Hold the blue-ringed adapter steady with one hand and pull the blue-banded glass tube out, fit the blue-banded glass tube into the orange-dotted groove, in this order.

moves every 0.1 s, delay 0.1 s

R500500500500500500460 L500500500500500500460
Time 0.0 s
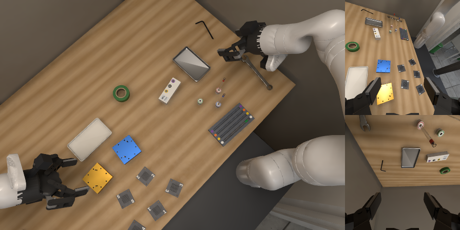C576 R540683356449577538435494424086e569575263 L438676254572566521554465423086e424588182

R501500498498502502460 L503500503500501500460
R502501496496505504460 L509500507501502500460
R503501494494508506500 L516499511502502500460
R503501492491510508460 L520499514502503500467
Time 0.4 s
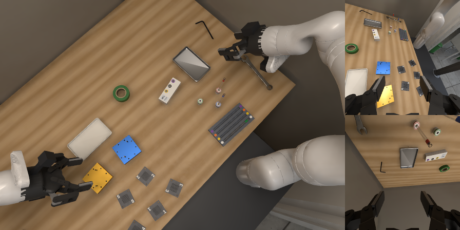C576 R541683355448576538431488428068e569575263 L441676256573566520552466422065e424589183

R503501491490511509470 L522498516502504500500
R504502490490511510500 L522499517502504500500
R505501490490511510500 L521499516503503500500
R504502491489511509500 L522500517503503500500
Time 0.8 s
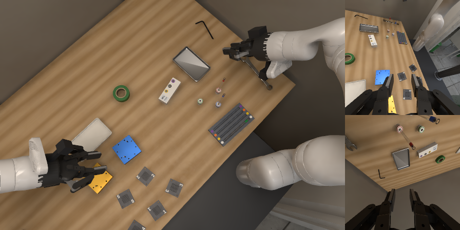C576 R543683350443574536423468444030e570575263 L450675264574565518548468418039e426590187

R504502491488511509500 L522501516502503500500
R504502491489511509500 L521503517502504500500
R503501490489510509500 L521505517503504500500
R504502490488510508500 L522507516503503499500
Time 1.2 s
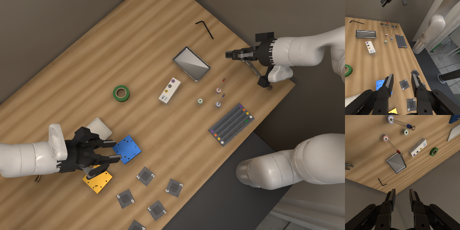C576 R544684346439572533421450465030e569575265 L460676271575565516543471414039e428592192

R505502491488510508500 L520508516503503499500
R504502491488510509500 L519508517503503500500e507509516
R505502491488510508500 L520508517503503500500
R504502491488510508500 L521508516503504500500
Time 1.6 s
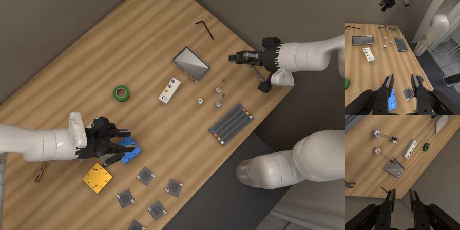C576 R547685342435570530425435488030e569575268 L469679279576563514538475411039e430596199

R504502491488510508500 L519510516502504500500
R504502491487510508500 L520510516502503500500
R504502490487510508500 L519510516503503499500
R504503490487509508500 L520510516503503499500
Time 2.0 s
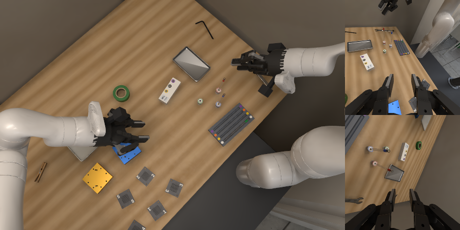C576 R549685338432568527433427513030e569576272 L477684286577563512533478408039e432600206

R503503491487509508500 L520511516503503500500
R504502491487509507500 L520510516503504500500
R504502491487509507500 L518511515503504499500
R504503491487509507500 L519511515503503499500
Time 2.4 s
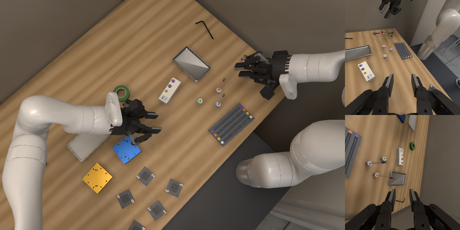C576 R550686334428565524445425537030e569576277 L486688293578562510527481405039e434607213

R504504491486509507500 L520512516503503500500
R504503491486509507500 L521512515503503500500e511516516
R503503491486509507500 L519512515503503499500e510517516
R504503491486509507500 L519512515503503499500
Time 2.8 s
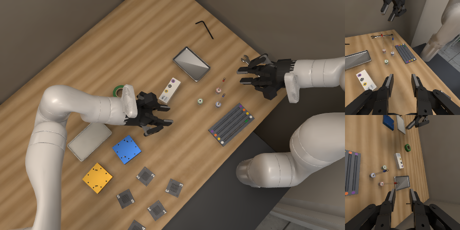C576 R552688330425562522460431560030e570578284 L495694300579561508521485403039e437614220

R503504491485508507500 L519513515503503499500
R503504491485508507500 L520513515503503499500
R503505491486508506500 L519513515503503500500
R503505491486508506500 L519513514503504500500
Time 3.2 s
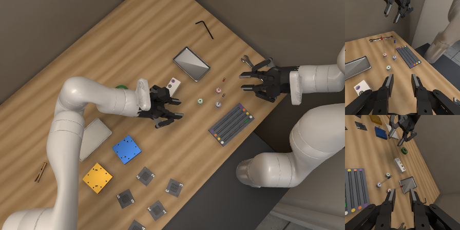C576 R554689326421559518476443579030e572580292 L503699307580560506516489402039e440622228

R502505491485508506500 L519514513503504499500
R503506492485508506500 L518515513503503499500
R502507492485507506500 L519515513503503499500
R501508493485507506500 L520516513503503499500
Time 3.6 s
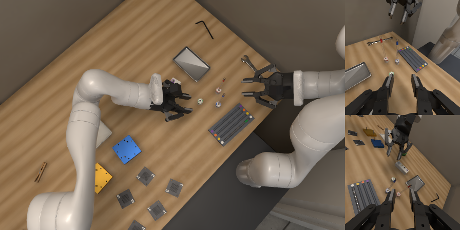C576 R555692322419556516491461592030e574583300 L511705313580559504510493401039e444633234

R500508493485507506500 L519517512502503499500
R499508494484507505500 L518516511503503499500
R498508496485507505500e503514524 L517517509503503499500
R497508497487506505500 L515518506503502499500
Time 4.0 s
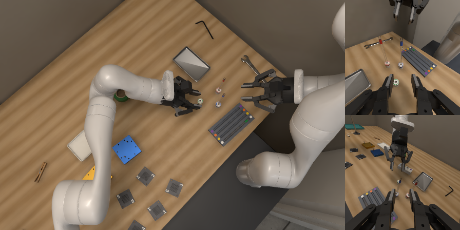C576 R555695319416553513503481598030e577588310 L519712318581558502505496400039e449646240

R498507499489505504500 L511514504502502499500
R498505500492503502500 L508509502
R499503500496501501500 L504506501501501500500
R499501500498501501500 L502504500
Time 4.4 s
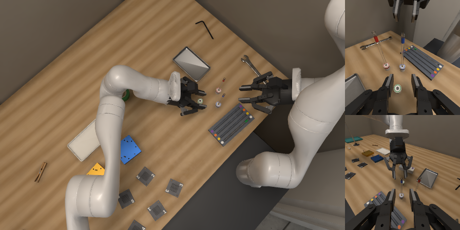C576 R554698319414550510511499599030e578594318 L524718320582557501501499400039e452655243

hold
hold
hold
hold
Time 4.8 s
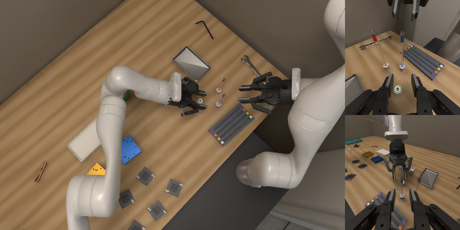C576 R554698319414550510512500599030e578594319 L525719320582557501501500400039e453655243

hold
R493513500 L512509500
R486526500 L523517500
R482529501500500499500 L529522499
R482523501 L523517501
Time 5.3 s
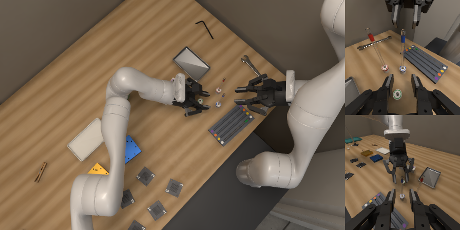C576 R552702319414550510512500599030e579598325 L528721320582558501501500400039e456658243

R484516501 L517512501501499499500
R489510501 L514510499
R493506501 L507506500
R496503501 L503502501
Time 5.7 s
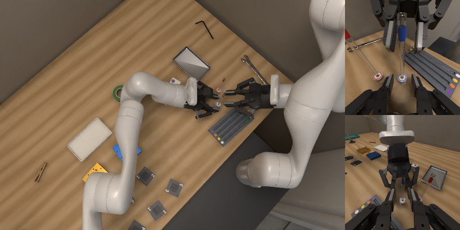C576 R544711319414550510511500599030e578604331 L538729320582557501501500400039e460662244

hold
hold
R501500500500500500470 L501500500500500500474
L500499500
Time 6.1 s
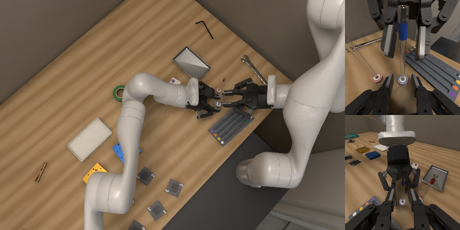C576 R543712319414550510512500599031e577604332 L539730320582557501502500400039e460663244

R500500500
hold
hold
hold
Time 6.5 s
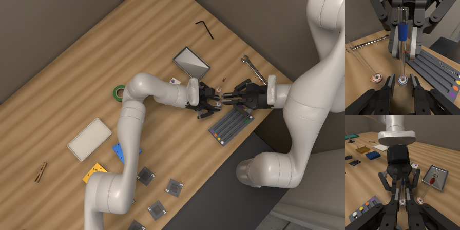C576 R543712319414550510512500599007e577605332 L539729320582557501502500400026e460663244

hold
hold
L500500500500500500492
hold
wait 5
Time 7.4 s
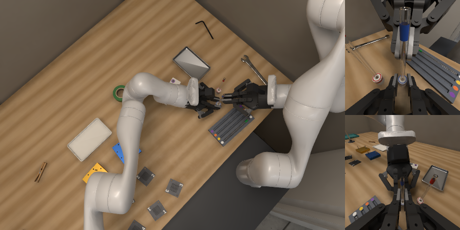C576 R543712319414550510512500599006e577605332 L539729320582557501502500400019e460663244

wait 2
R500498500
R500496500
R500493500 L500501500
R500491500
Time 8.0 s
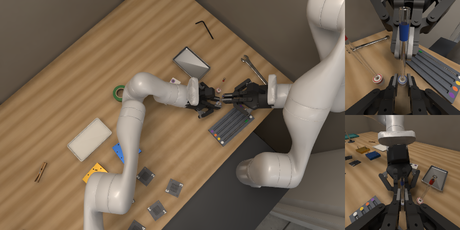C576 R543711319414551510512500599006e577604331 L539728320582557502501501400019e460662244

R500489499
R499487500
R500486500
R501488500
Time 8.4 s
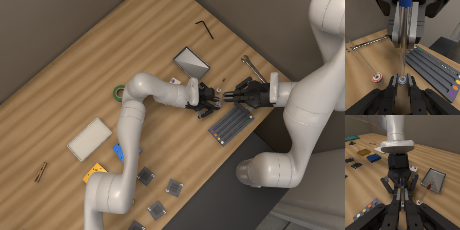C576 R543706319414550510512500599006e575599326 L539729320582557501502500400019e460663244

R500493500
R500498500
hold
R500500500
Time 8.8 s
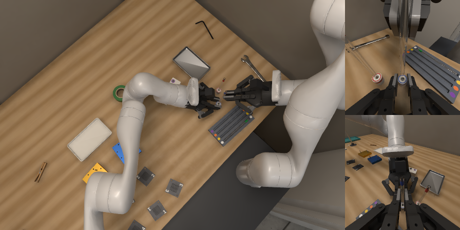C576 R543704319414550510512500599006e573596322 L539729320582557501502500400019e461663244

R500500500499500500500 L500500500500500500519
R500498500496501499500
R501496500492503499500e487495494
R502495498487505498500
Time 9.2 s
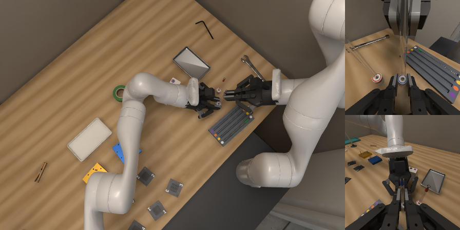C576 R543703319415551509513504599006e572595321 L539729320582557501502500400019e461663244

R503496497484506498500
R503496497484507497500
R503497497484507497500
R503498496484507497500
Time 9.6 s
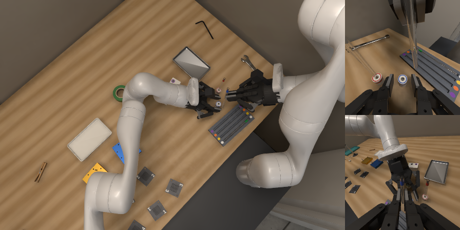C576 R545701318418557505524526594006e566592317 L539729320582557501502500400038e461663244

R504500495484507497500 L499499500
R504501495484508496500 L495496500
R504502495484508496500 L489492501
R504502495485508496500 L481486500
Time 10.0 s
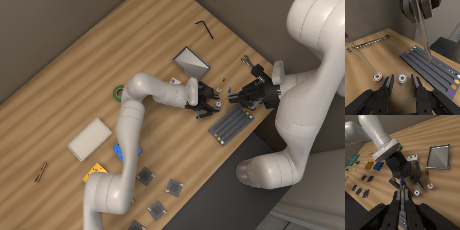C576 R546701316422562500536546581006e560591314 L537728320582557501502500400038e460662244

R504503495485508496500 L477482500
R503503495485508496500e485505505 L472476501
R503504496485509495500 L470474500499500500540
R503505496485509495500 L474476500500500500540
